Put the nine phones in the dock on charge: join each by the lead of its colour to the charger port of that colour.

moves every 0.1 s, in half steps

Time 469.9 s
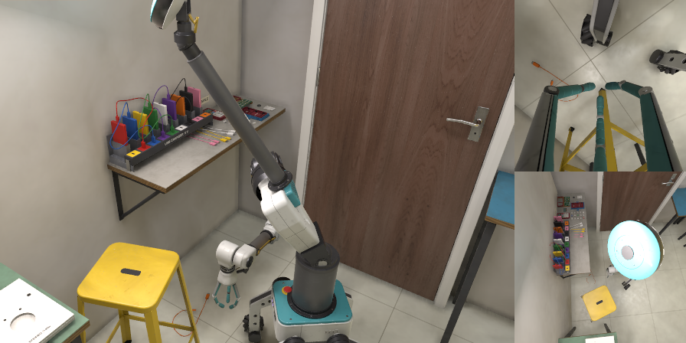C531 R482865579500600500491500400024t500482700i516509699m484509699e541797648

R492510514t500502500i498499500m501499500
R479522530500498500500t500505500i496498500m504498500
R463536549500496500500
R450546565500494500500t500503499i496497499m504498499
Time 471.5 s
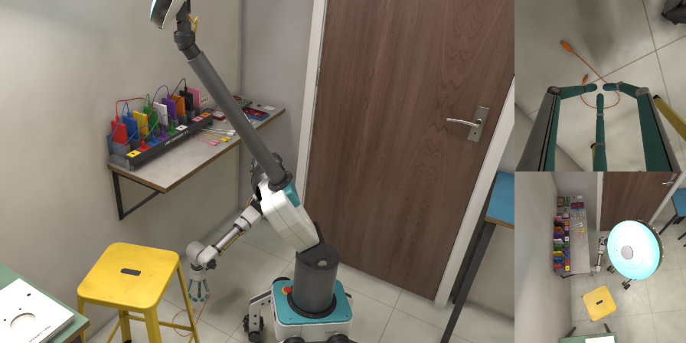C531 R445905621500600500503500400014t500486700i511506699m488507700e516792662

R431588538
R437582535
R447566529502498500500
R461550521
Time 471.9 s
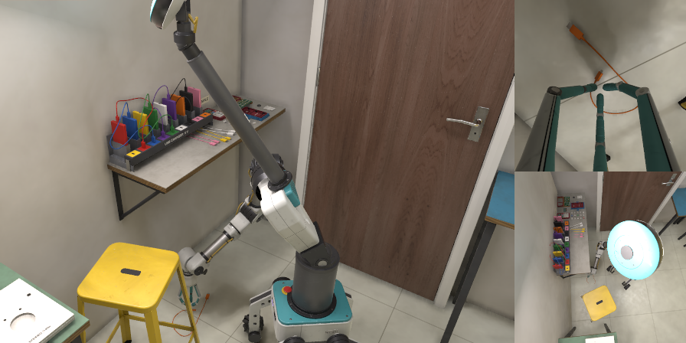C531 R434920627500600500503500400014t500486700i511506699m488507700e506796654

R476528511
R490512506
hold
hold
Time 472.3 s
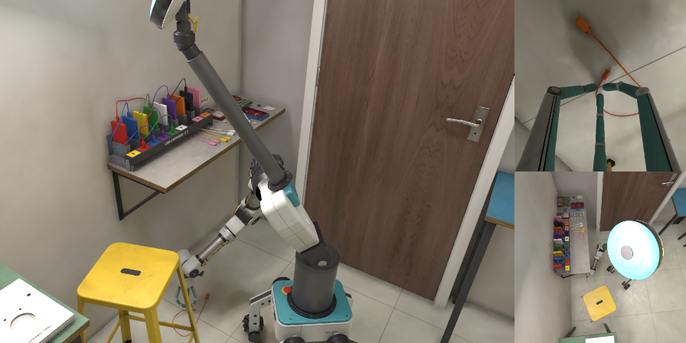C531 R431924629501600500504500400014t500486700i511506699m488507700e502797651

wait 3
R500498500
hold
hold
R500496500
hold
hold
R502512500500496502500
R504528500500492502500
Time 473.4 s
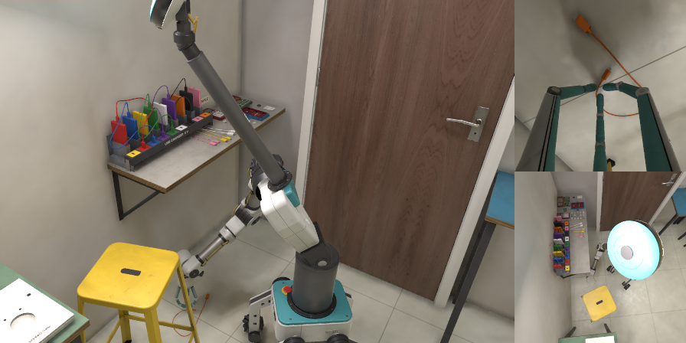C531 R431924629500600500504500400014t500486700i511506699m488507700e502797650

R506536500500492500500
R504534500500494500500
R502528502
R502524500
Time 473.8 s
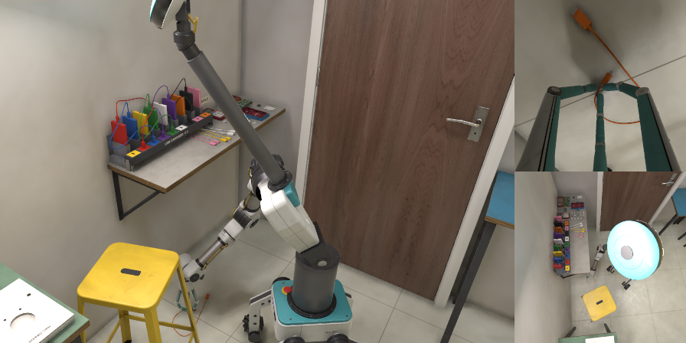C531 R431931629500600500508500400014t500486700i511506699m488507700e500799647

R502514500
R500506500
hold
Rt500503500i498499500m503499500
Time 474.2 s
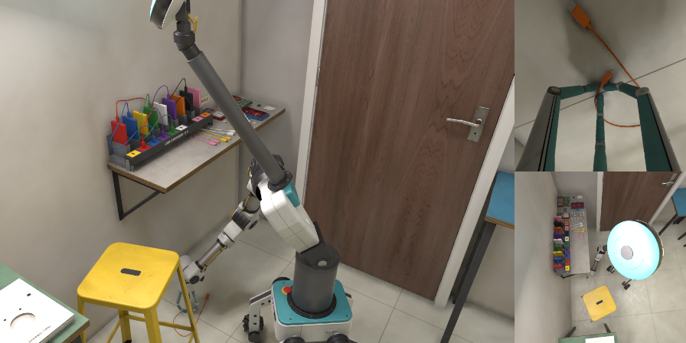C531 R431933629500600500509500400014t500486700i511506699m489507699e499799645

Rt500505500i496498500m504498500
Rt500505500m504497500
Rt500505500i496498500m505497500
Rt500506500i496497500
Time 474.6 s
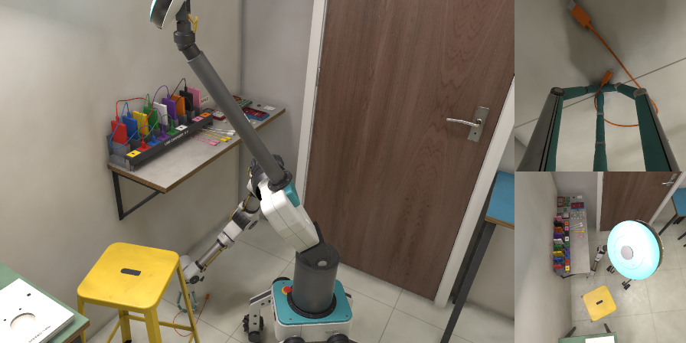C531 R431933629500600500509500400007t500491700i508505700m491505700e499799645

Rt500506500i496497500m506497500
Rt500507499i495496499m506496499
Rt500503499i494496499m507495499
Ri493495498m508495498
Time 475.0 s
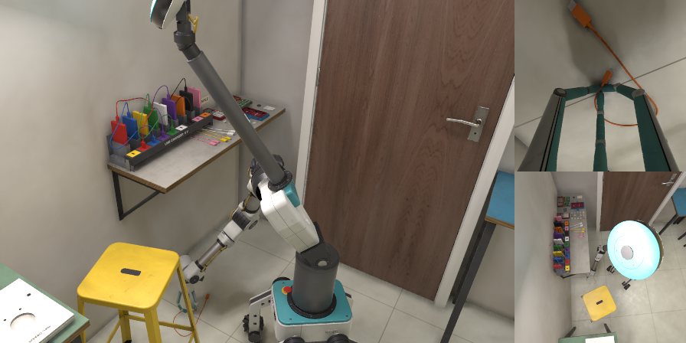C531 R431932629500600500508500400005t500492701i507505701m492506701e499799645

Rt500505498i496497498m505497498
Rt500510497i491495496m510494496
Rt500513495i488493494m512492494
R504498500
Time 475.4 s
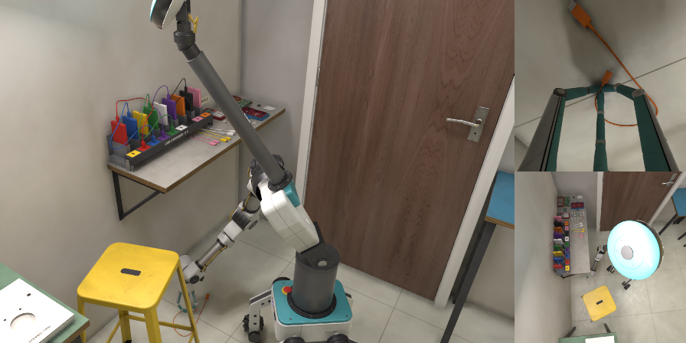C531 R431933629500600500508500400004t500493701i507505701m493505701e499799645

R506488498t500511496i488492495
R508474496
R510460494t500510497i490493496m510493496
R512456494t500508498i492494497m507495497
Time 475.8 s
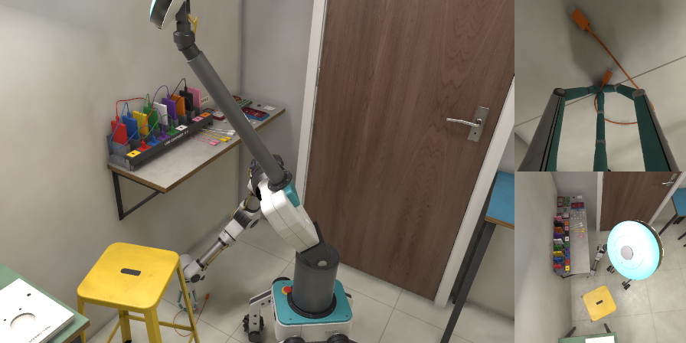C531 R432930628500600500508500400003t500493700i506505700m494505700e501799648

R512456494
R508460494t500508497
R506472496
hold
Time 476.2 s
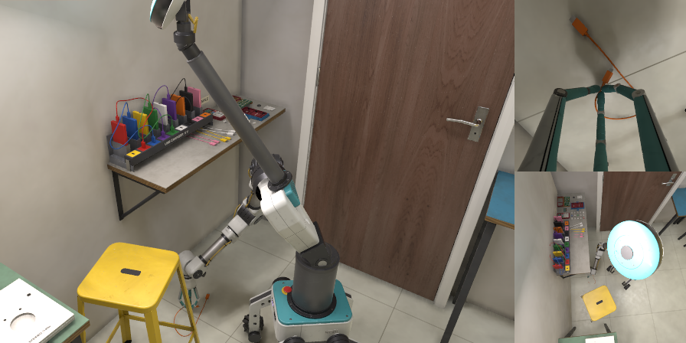C531 R434923627500600500508500400003t500493701i506506701m494506700e504797652

hold
R502496500m507494497
hold
hold
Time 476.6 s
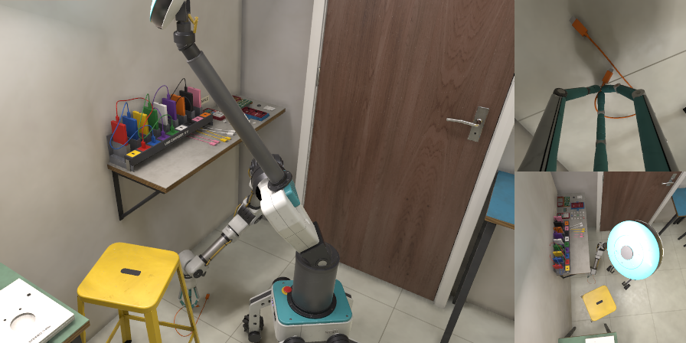C531 R434923627500600500508500400003t500493701i506506701m494506700e504797653

hold
hold
hold
hold
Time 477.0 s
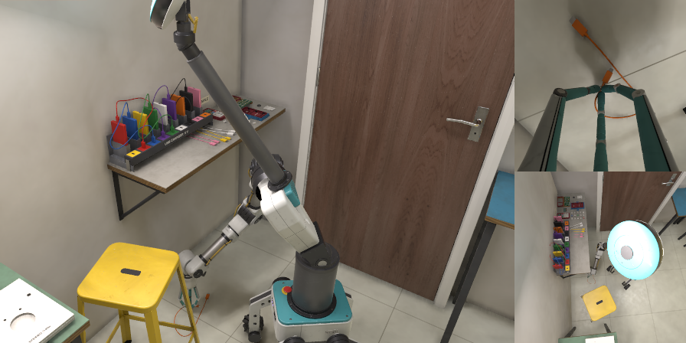C531 R434923627500600500508500400003t500493701i506506701m494506700e504797653

R510480494
R520462486
R535436477
R543418469
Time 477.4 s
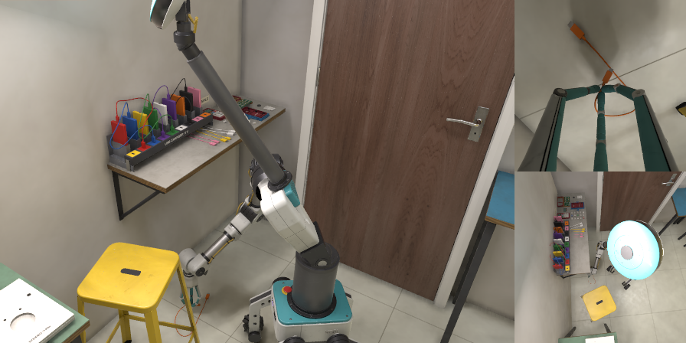C531 R437918625500600500508500400003t500493701i506506701m494506700e508796656

R553404463
R559396459500504500500e555478537
R563394455500510500500
R565394454500516502500t500509497i491493496m508493497
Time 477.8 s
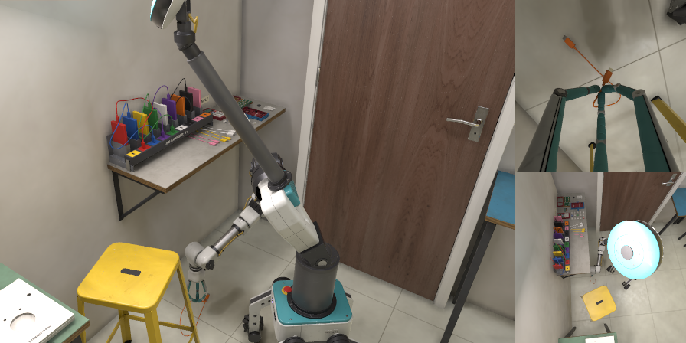C531 R446902619499600500506500400003t500493700i506506701m494506700e518792663

R565396450502524502500m509492496
R567400446502532504500t500510496i489492495
R569402444502540504500t500511496m510492496
R571404442500546506500
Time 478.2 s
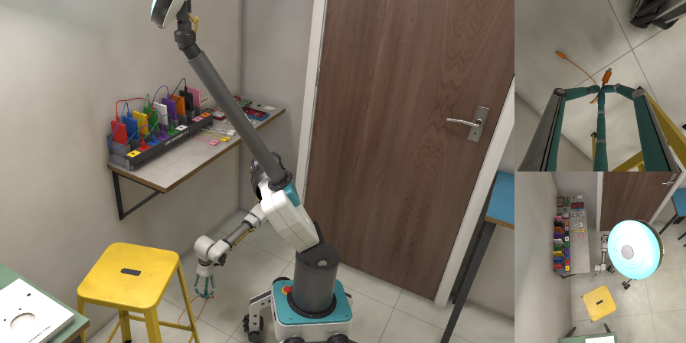C531 R457885610497600501490501401002t500494700i506505700m495506700e529790664

R573406440500552506500
R571410438502556504500
R565414438512556492500
R557422441520552480500e513560382
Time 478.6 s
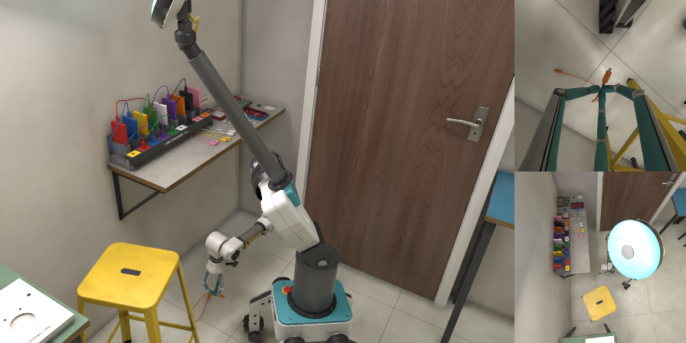C531 R469870600496600504460502409001t500494700i506505700m498506700e541793655

R545434449525542479500
R535448461522532483500
R523468477516520488500
hold
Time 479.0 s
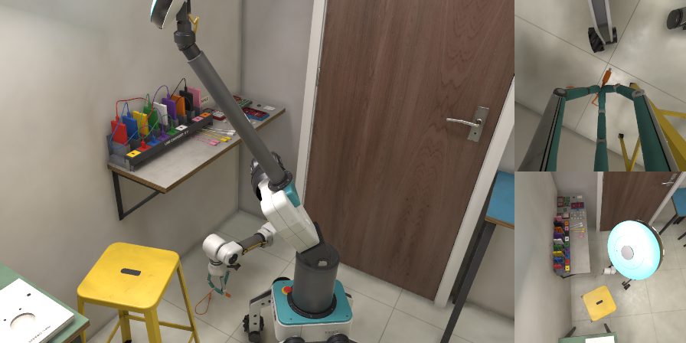C531 R476860593508598515442517420001t500494700i506505700m498506700e540801638

hold
hold
hold
hold
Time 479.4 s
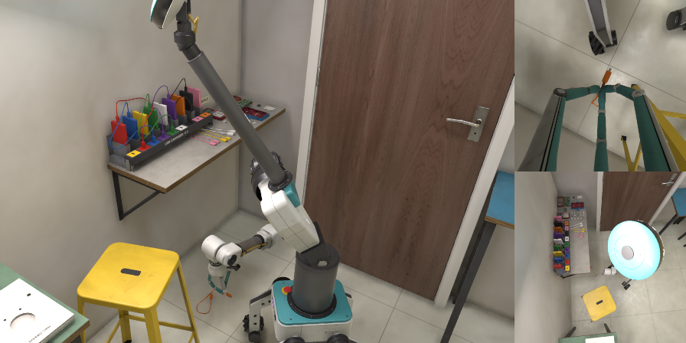C531 R477860593510598516441519421001t500494700i506505700m498506700e540802637

hold
hold
hold
Rt500509497i491493496m505493497
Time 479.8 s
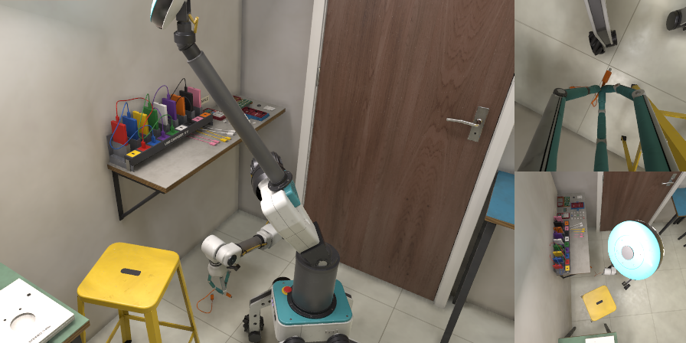C531 R476860593510598516441519421001t500494700i506505700m498506700e539802637

Rt500508498i493494497m503494498
R500494498
R500490498e498494498
R498482498500500502500e498488498
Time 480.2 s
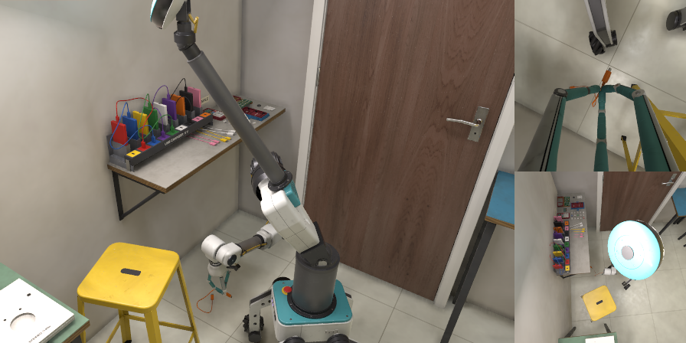C531 R476860593510598516441519421001t500494701i506506701m497506700e539802636

R498474498e500480498
R498466500e500474496
R498458500e494464502
R498450498500500502500e486454514
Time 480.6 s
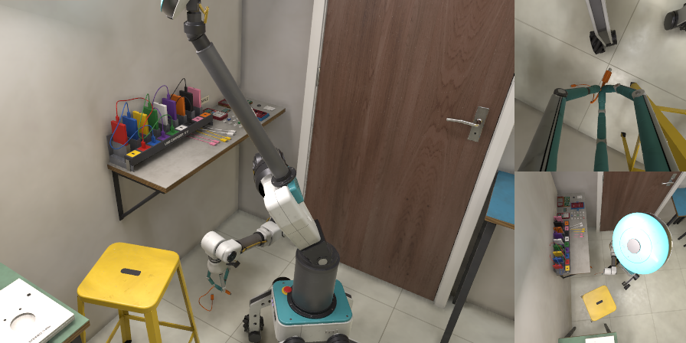C531 R476855593509598516441519421001t500494701i506506701m497506700e539798636

R500442498e477446525
R500436500e475444527
R500432500e478446519
R500436500t500508497e484448512
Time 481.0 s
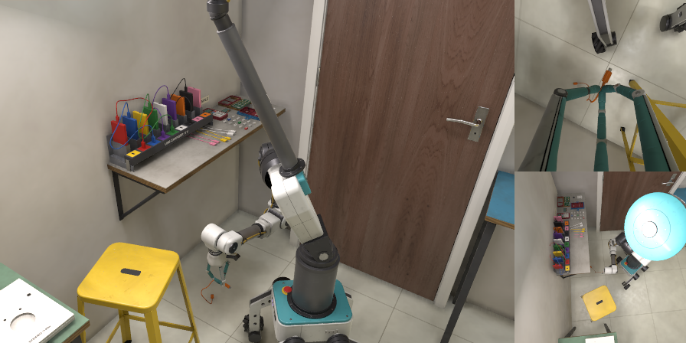C531 R475844593508598516441518421001t500494701i506506701m497506700e536789640

R500442498e490448508
R502442498e492446508
R502444498e496446504
R502442500m504493497e496444506
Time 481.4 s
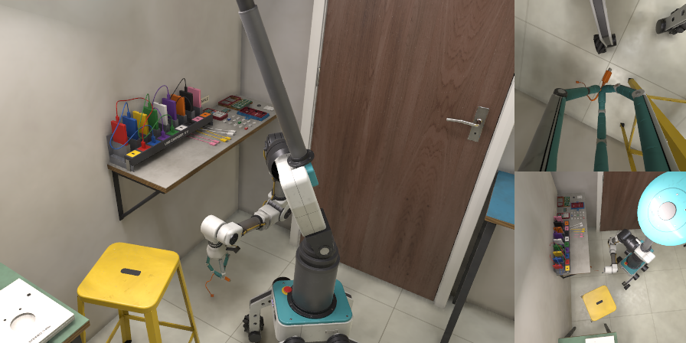C531 R475834593508598516441518421001t500494701i506506701m497506700e535780641

R502446500i492493496e504446496
R502444500e504446496
R502444500e504446496
R500444498e502446496
